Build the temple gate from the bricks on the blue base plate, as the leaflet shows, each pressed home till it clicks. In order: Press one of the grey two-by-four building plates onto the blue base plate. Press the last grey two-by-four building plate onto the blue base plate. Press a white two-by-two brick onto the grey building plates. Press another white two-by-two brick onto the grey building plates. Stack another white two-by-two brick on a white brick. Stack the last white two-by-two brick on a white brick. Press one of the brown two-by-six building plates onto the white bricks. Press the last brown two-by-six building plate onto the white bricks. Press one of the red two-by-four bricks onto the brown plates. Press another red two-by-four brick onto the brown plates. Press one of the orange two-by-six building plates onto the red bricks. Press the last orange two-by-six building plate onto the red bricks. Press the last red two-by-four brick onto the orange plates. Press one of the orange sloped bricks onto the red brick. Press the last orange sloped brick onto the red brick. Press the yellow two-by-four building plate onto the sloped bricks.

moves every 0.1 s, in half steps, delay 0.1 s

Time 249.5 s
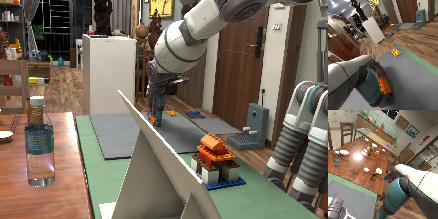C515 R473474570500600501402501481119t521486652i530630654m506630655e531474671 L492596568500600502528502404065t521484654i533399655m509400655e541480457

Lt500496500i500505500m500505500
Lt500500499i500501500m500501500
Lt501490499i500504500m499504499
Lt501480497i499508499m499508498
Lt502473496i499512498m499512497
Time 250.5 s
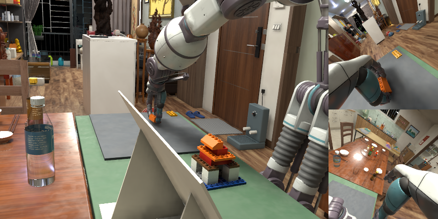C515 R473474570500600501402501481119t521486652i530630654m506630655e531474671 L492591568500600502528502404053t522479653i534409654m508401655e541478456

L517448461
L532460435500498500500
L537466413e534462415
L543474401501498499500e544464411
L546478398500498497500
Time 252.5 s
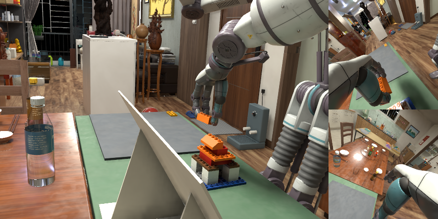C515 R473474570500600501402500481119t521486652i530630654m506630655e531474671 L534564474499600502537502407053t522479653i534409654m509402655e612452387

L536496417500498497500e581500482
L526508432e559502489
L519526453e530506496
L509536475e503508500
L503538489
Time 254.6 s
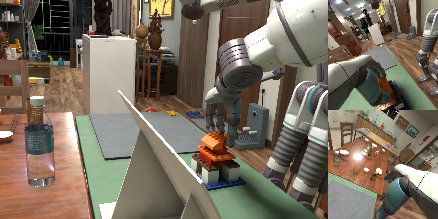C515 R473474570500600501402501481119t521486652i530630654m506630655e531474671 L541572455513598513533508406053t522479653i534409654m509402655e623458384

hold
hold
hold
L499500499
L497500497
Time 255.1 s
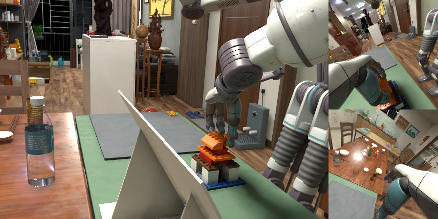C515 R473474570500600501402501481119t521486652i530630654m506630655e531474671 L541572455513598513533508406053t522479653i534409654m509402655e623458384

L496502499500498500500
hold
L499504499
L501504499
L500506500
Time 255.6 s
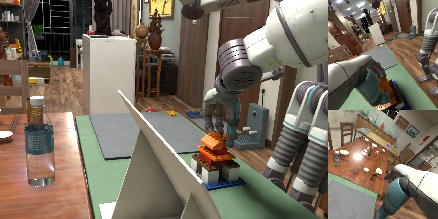C515 R473474570500600501402501481119t521486652i530630654m506630655e531474671 L540572455513598513534508406053t522479653i534410654m509402655e622458384

L500508500
hold
L500508500
hold
hold
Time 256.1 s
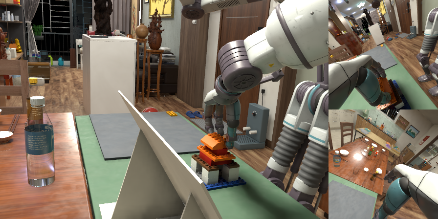C515 R473474570500600501402501481119t521486652i530630654m506630655e531474671 L540573455513598513534508406053t522479653i534410654m510402655e622458384

hold
Lt499487498i499503499m500510497
L500504500t500499500i500501500m500501500
Lt500501500i500499500m500499500
L499500499
L499490499t500501500i500498500m500499500
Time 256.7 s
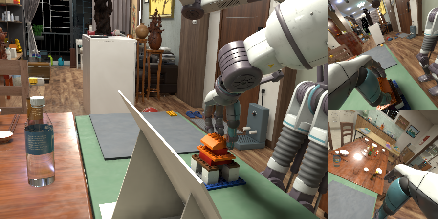C515 R473474570500600501402501481119t521486652i530630654m506630655e531474671 L540573455513598513534508406056t522481653i534409654m510400655e622458384

L500478500i500498500e506486497
L500468503499500501500t500505500i500494500m500496500e509480497
L497466506497500503500t500506500i500491501m500494500
L487474524491500508500t500504500m500497500
L480488539487500513500i500495500m499501499
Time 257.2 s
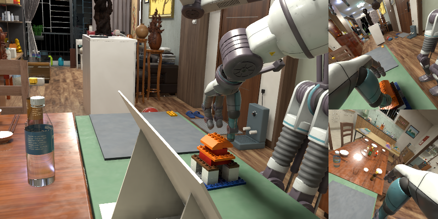C515 R473474570500600501402500481119t521486652i530630654m506630655e531473671 L540566456511599511534507406068t522486653i534401655m510395655e624455384

L476496549484500515500
L476500544484500515500m500502500
L484504530490500510500m500501500
L494510511e483496503
L500512503
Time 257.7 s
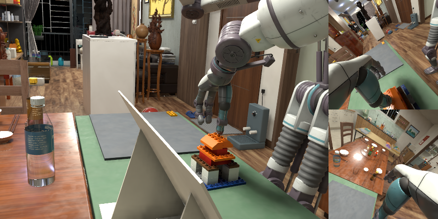C515 R473474570500600501402501481119t521486652i530630654m506630655e531474671 L534566465501600500534500406069t522487653i534398654m509397654e618453385

L500514500
L499514499
L500520500t500499500
L503522500501500501500
L501524499t500498500
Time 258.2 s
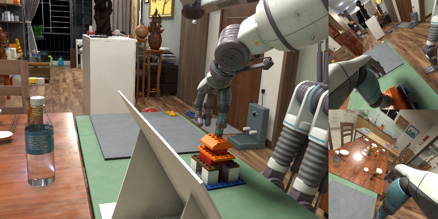C515 R473474570500600501402500481119t521486652i530630654m506630655e531474671 L534568465501600499534499406070t522488653i534398654m509398654e616453385

L503524497
Lt500497500
L503512497t499496501
L503502497
L501498499
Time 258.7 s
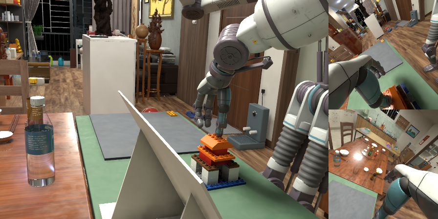C515 R473475570501600501402501481119t521486652i530630654m506630655e531474671 L534569465501600497534497406069t521487653i534398654m509398654e615453386

hold
L501502501
hold
L501502501i500502500m500502500
L500494500t501496499i500505500m500505500
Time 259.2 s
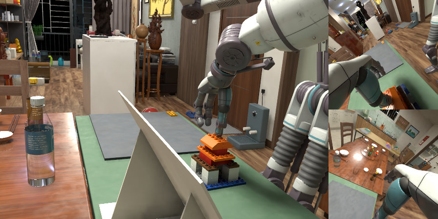C515 R473474570500600501402500481119t521486652i530630654m506630655e531474671 L534568465500600499534499406068t521486654i534398654m509398654e617453385

L500484503t501492499i500509500m500508500
L497474523500498500500t500490500i500510500m500510500e493484501
L493472547500494500500t500490500i500511500m500511500e475480505
L487484575500486500500t500490500i500511500m500511500e458492511
L485502590500478500500t500491500i500511500m500511500e449510517
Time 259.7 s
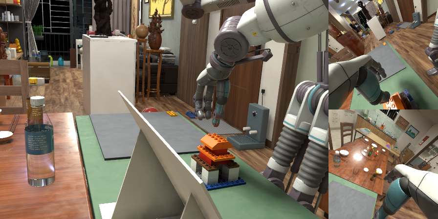C515 R473474569500600501402500481119t521486652i530630654m506630655e531474671 L533563471500600500537500407042t521474653i534412655m509411654e616451385

L484510595500474500500t500491500i500511500m500511500e449526519
L484510589500472500500t500490500i500505500m500505500e460542517
L487514586501470501500t500491500i500505500m500505500e470568518
L485514590501468501500t500497500i500503500m500504500e469578522
L484512595500464503500i500501500m500501500e460582531
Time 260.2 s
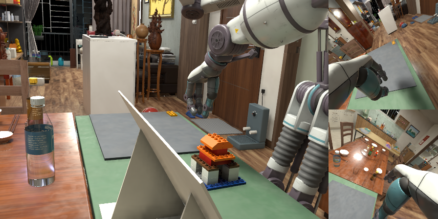C515 R473474570500600501402501481119t521486652i530630654m506630655e531474671 L529566495501600499558499419016t522460653i534424655m509423655e604459390

L481514603500462503500t500493498i499504499m500504499
L479518610500460503500t500498500i500501500m500501500
L477516613500460503500t500496499i500503499m500503499
L478516614500460503500t500503501i500499500m500499500e434598579
L481516614500460503500t500501500e430594591
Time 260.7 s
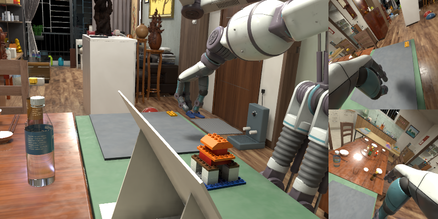C515 R473474570500600501402501481119t521486652i530630654m506630655e531474671 L524569522502600500582498443009t522456652i534427654m509427654e590482402

L481516614500458503500t500502501e430592603
L481520614500458503500e431592613
L478518614499460501500e436588623
L478518614499460501500e443582633
L481516614499460501500e450574640
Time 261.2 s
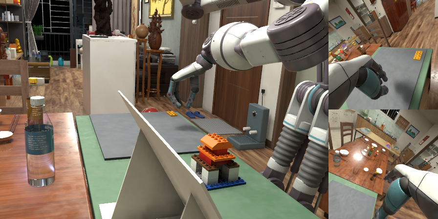C515 R473474570500600501402501481119t521486652i530630654m506630655e531474670 L519574552502600501597498475012t521458653i533426654m509426654e572505429

L481516614499460501500e455566645
L481518614499460501500e464560651
L481518614499460501500e471554655
L481518614499460501500e478546657
L482520610497462500500e488538653
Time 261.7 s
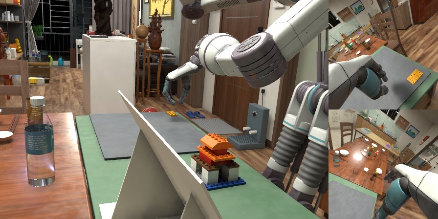C515 R473474570500600501402501481119t521486652i530630654m506630655e531474670 L513578581502600501599498511012t521458653i533426654m509426654e561521465

L484520603497466500500e495526643
L487524589499476501500e499516619
L488530571499486501500
L493534544499492501500
L494532523
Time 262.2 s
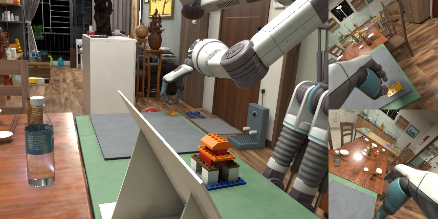C515 R473475570500600501402501481119t521486652i530630654m506630655e531474671 L510584605502600501594498533012t521458653i533426654m509426654e560528498

L497526508
L501518501
L501508499
hold
hold
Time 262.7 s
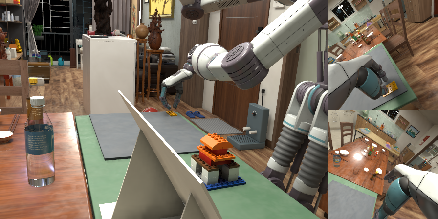C515 R473474570500600501402501481119t521486652i530630654m506630655e531474671 L509589606502600500594498534012t521458653i533426654m509426654e561529503

hold
L504502496
L506502492
L504506493
L501510499
L501516501500502500500
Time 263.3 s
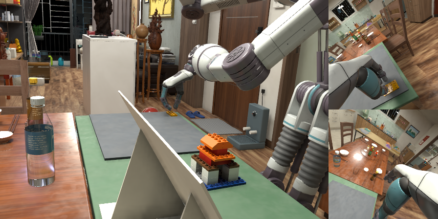C515 R473474570500600501402501481119t521486652i530630654m506630655e531474671 L510589605502600500594498534012t521458653i533426654m509426654e562530501

L500520500e501500499
L499520499
L499514499
L501510501
hold
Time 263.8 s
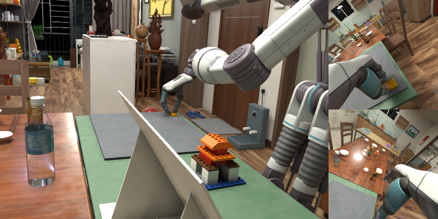C515 R473474570500600501402501481119t521486652i530630654m506630655e531474671 L510594605502600500594498533012t521458653i533426654m509426654e563530502

L500504500
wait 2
Lt500498500m500501501
Lt500494500i500504500m500504500
Lm500505500
Lt500494500m500505500
Lt500494499i500504500m500500499
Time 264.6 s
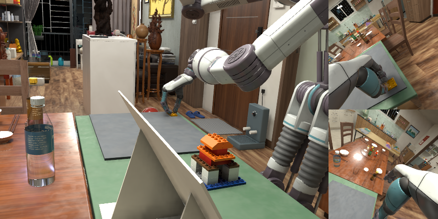C515 R473474570500600501402501481119t521486652i530630654m506630655e531474671 L510594605502600501594498533007t521455654i533429654m509428655e563531502

Lt500494499i500504500m500500499
Lt500499499i500504500
Lt501497499i500500499
Lt501492498i499502499m500503499
Lt502486496i499504498m499505498
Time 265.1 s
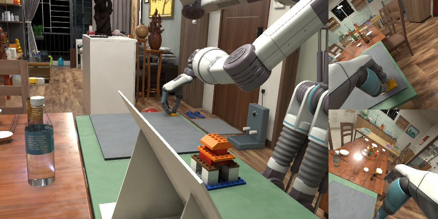C515 R473474570500600501402501481119t521486652i530630654m506630655e531474671 L510594605501600501594498533003t521454654i534432655m509428654e563531502

Lt502484495i499506498m499507497
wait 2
L500500500
L500496500
L500486500
L499478499
L500472500
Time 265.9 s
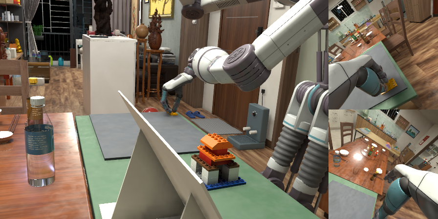C515 R473474570500600501402501481119t521486652i530630654m506630655e531474671 L510592605501600501594498533003t521453654i534431654m509428655e563531502

L500474500e489490497
L500478500
L500486500
L500492500
hold
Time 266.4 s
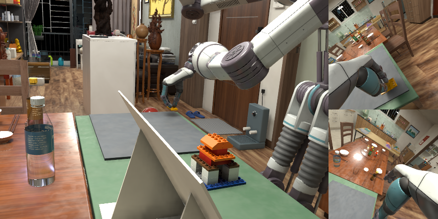C515 R473474570500600501402501481119t521486652i530630654m506630655e531474671 L510587605501600500594499533003t521453654i534431654m509428655e561529501

hold
hold
L503498492
L504496479
L506492458
L509488438e503498438
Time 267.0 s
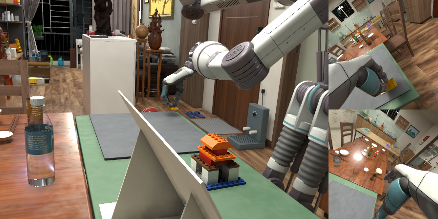C515 R473474570500600501402501481119t521486652i530630654m506630655e531474671 L510586603501600500594499533003t521453654i534431654m509428655e561529499

L515484418e506496415
L518482401500498500500e511494402
L519482391e518494395
L518480390e522490394
L518480390e525486394
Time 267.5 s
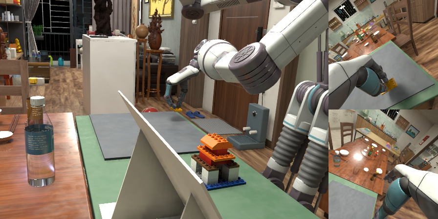C515 R473474570500600501402501481119t521486652i530630654m506630655e531474671 L514582582501600501594499534003t521453654i534431654m509428655e564528477

L519480388499498499500e529482396
L519480388e535478396
L518480390e537474396
L521480390500498497500e542470397
L521482390e546468398
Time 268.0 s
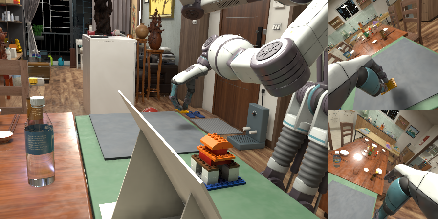C515 R473474570500600501402500481119t521486652i530630654m506630655e531474671 L519576553501600501594499534003t521453654i534431654m509428655e572523449

L518480390500498500500e550462400
L519482391e556458403
L521480390e559454406
L519478388499498499500e564450408
L519480388e568448413
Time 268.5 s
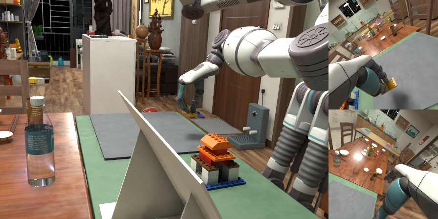C515 R473474570500600501402500481119t521486652i530630654m506630655e531474671 L524571524501600501593499536003t521453654i534431654m509428655e586513423

L518480390e571442416
L519480391500498500500e577438418
L519478391e581434426
L521478390e585430430
L521482390e587428437
